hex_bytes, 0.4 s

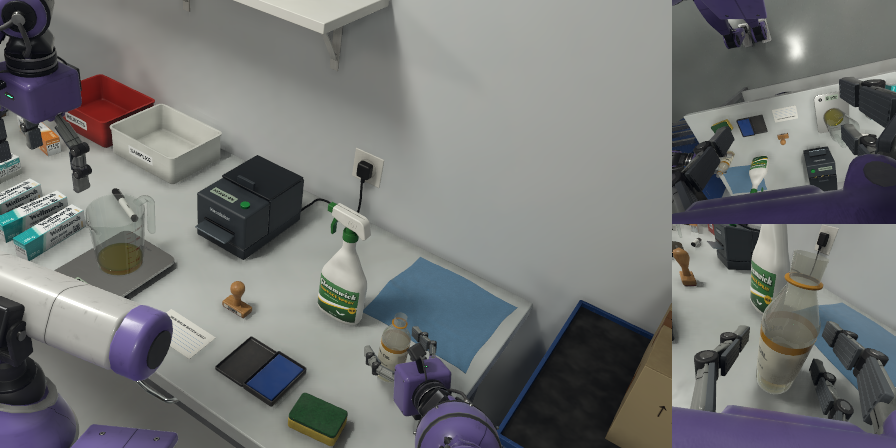R 221 1007 950, -27 31 91, 96 0 29, 88. L -358 595 866, 0 100 0, -82 0 57, 128. Camera 1071, 6 60 80, 99 -11 0

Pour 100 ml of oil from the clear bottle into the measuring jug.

7F880B749800800800506800800800800800800000
